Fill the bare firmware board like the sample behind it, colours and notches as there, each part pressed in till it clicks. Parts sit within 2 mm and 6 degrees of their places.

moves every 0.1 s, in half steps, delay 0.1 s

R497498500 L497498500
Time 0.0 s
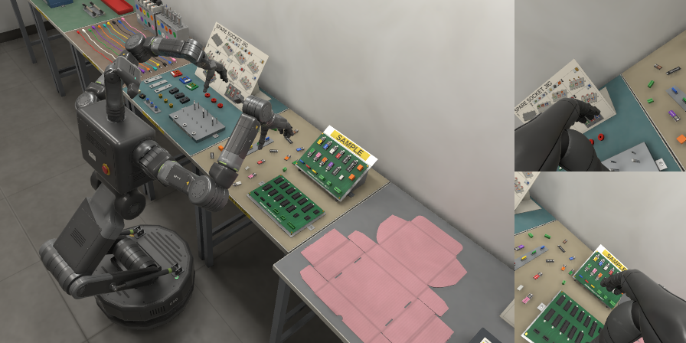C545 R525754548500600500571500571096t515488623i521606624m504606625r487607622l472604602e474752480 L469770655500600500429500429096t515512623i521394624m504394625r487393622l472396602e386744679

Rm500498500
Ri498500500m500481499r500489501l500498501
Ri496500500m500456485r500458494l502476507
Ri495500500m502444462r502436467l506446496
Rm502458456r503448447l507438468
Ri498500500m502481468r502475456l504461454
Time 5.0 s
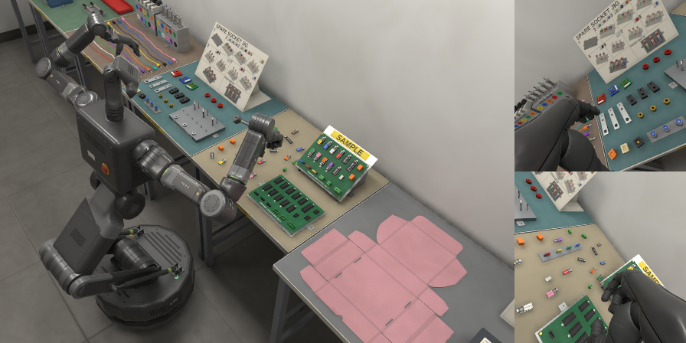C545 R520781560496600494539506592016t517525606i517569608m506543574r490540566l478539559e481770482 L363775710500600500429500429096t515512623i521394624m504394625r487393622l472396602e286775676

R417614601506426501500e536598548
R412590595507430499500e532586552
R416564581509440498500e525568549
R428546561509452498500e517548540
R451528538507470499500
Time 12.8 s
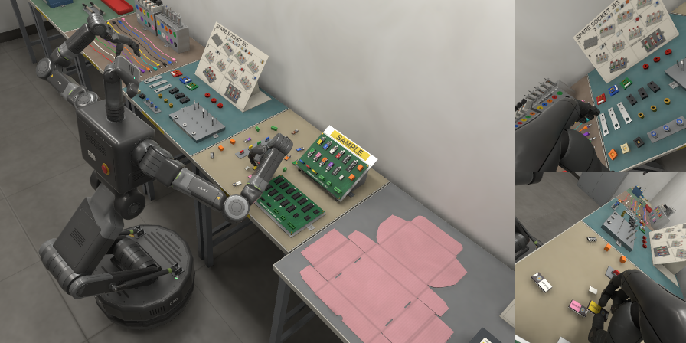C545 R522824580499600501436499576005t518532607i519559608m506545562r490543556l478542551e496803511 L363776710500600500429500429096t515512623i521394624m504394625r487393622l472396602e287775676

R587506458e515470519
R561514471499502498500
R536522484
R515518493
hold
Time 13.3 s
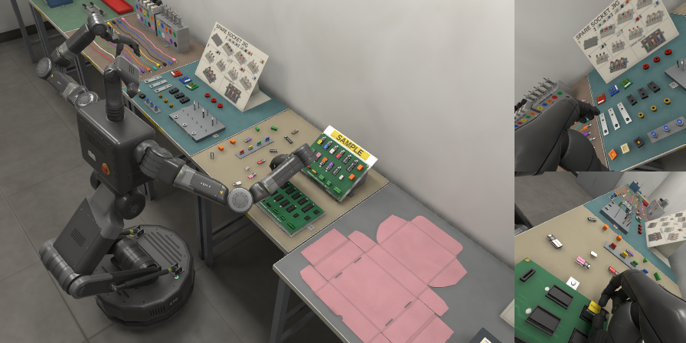C545 R539827572499600500437499577005t518532607i519559608m506545562r490543556l478542551e498800514 L363776710500600500429500429096t515512623i521394624m504394625r487393622l472396602e287775676

hold
hold
hold
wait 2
R497496500
hold
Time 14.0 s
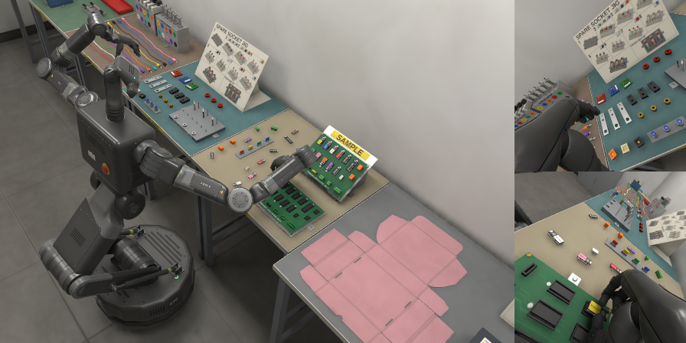C545 R539828572499600500437500577005t518532607i519559608m506545562r490543556l478542551e498800514 L363776710500600500429500429096t515512623i521394624m504394625r487393622l472396602e287775676

hold
R500498500
hold
R500502500
R501506502500502500500
R501508502502504499500
R500506500
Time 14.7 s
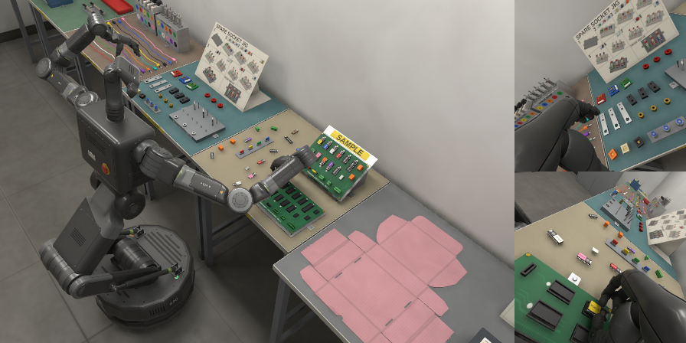C545 R539828572499600500437500578005t518532607i519559608m506545562r490543556l478542551e498800514 L363776710500600500429500429096t515512623i521394624m504394625r487393622l472396602e287775676

R500506500
R500506500
hold
hold
hold
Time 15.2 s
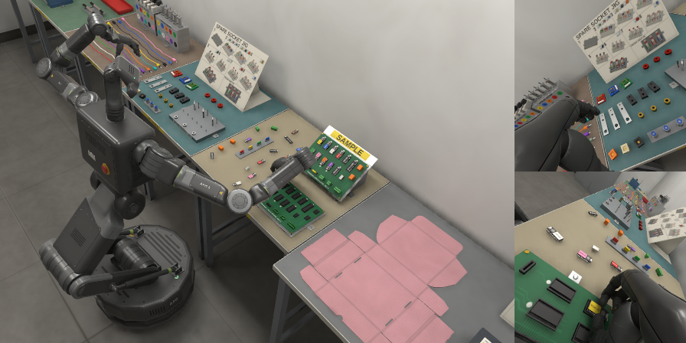C545 R539830572500600501438500578005t518532607i519559608m506545562r490543556l478542551e497800513 L363776710500600500429500429096t515512623i521394624m504394625r487393622l472396602e287775676

Rt500504498i501495498
Rt500500499i500499500
Rt500499500i500501500
Rt500498500i500502500
Rt500497500i500503499
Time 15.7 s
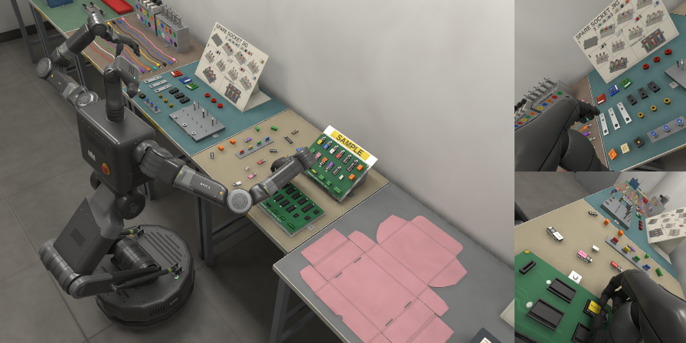C545 R539830572500600501438500578006t518532607i519559608m506545562r490543556l478542551e497800513 L363776710500600500429500429096t515512623i521394624m504394625r487393622l472396602e287775676

Ri499504500m500500501r500500501l500500501
Rt500499500m500499505r500500503l500498504
Rt500501500i499502500m500498507r500499503l500499503
R499496498m500498507r500498507l501499504
R499488498m500500506r500499504
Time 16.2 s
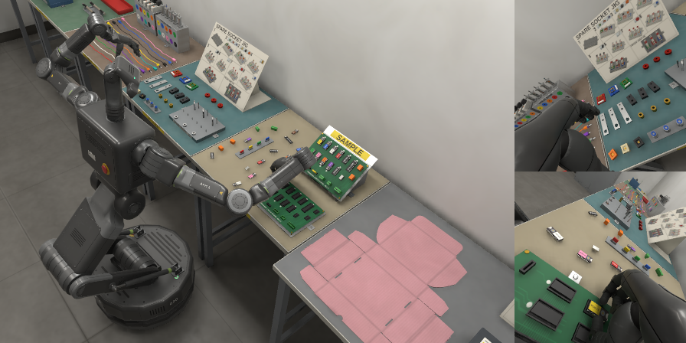C545 R539830572500600501438500578009t518530607i518564608m506544568r490542559l478541554e497800513 L363776710500600500429500429096t515512623i521394624m504394625r487393622l472396602e287775676

R500484500500504500500t499505500i500495500m500500505r500499506l501498505
R502488499500510500500
R503496497498516501500t500504500i501495500
R502500496498522501500i501494500
R503500497500522500500t500501500i501494500
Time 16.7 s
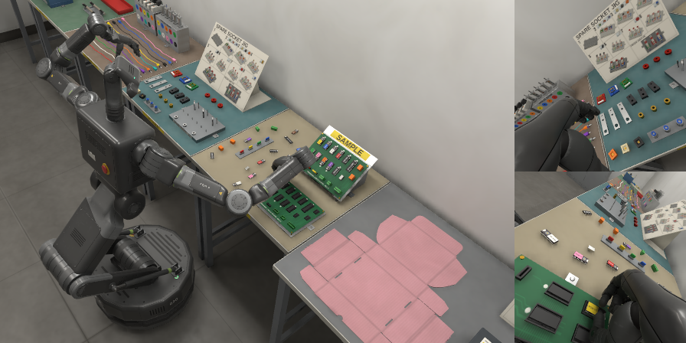C545 R540828572499600500444500583001t517535607i518559608m506543574r490540566l478539559e497800512 L363776710500600500429500429096t515512623i521394624m504394625r487393622l472396602e287775676

R502502496502518499500t500501500i501494500
R500510497500510500500t500502500i501495499
R500518497t500503500i500497499
R500526500t500503500
R502534499t500504500
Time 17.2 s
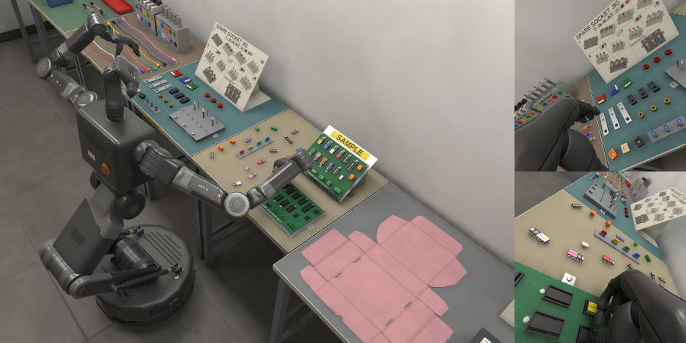C545 R540829571500600500454499589000t517538606i519552607m506543574r490540566l478539559e495800508 L363776710500600500429500429096t515512623i521394624m504394625r487393622l472396602e287775676

R503536497
R503536497
hold
hold
R503512497t500493502i498511503
R502492499496500501500t501492502i498513503
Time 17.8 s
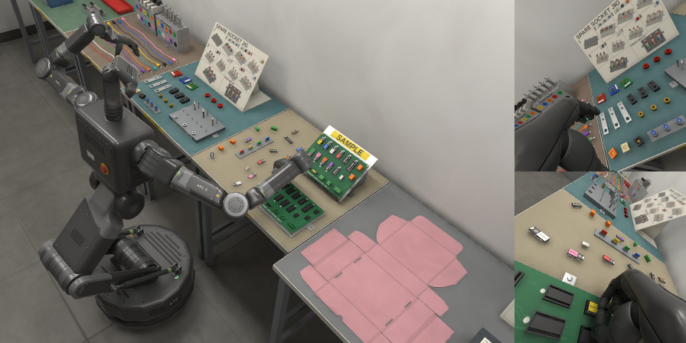C545 R540830572500600501454499589000t517539605i520552605m506543574r490540566l478539559e495801508 L362776710500600500429500429096t515512623i521394624m504394625r487393622l472396602e287775676

R499476506499504498500t501490502i498515503
R493468516500512497500t500495501i498510502
R480474539502528496500t499500500i500500501
R471486562502546493500t500497500i500501500
R470494581502558493500t499491500i499506499e490498478
